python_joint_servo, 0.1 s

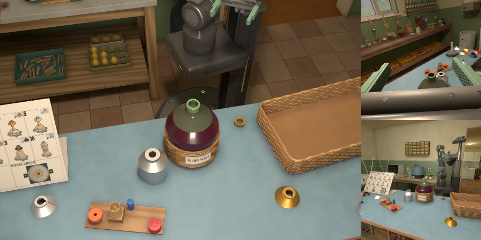R joints -116 -7 128 -95 74 -55, 124 342 441, 74 67 -7, 67 -74 -7, 110. Torso joints 419. Base. Camera 679 1246 1230, -25 -57 -78, -92 39 1
arm.servo_j([-2.022, -0.114, 2.228, -1.659, 1.293, -0.953])
arm.gripper.move(0.110)
torso.move(0.419)
base.move(0.000, 0.000, 0.000)

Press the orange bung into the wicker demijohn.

arm.servo_j([-2.023, -0.113, 2.228, -1.659, 1.293, -0.953])
base.move(0.060, -0.003, 0.000)
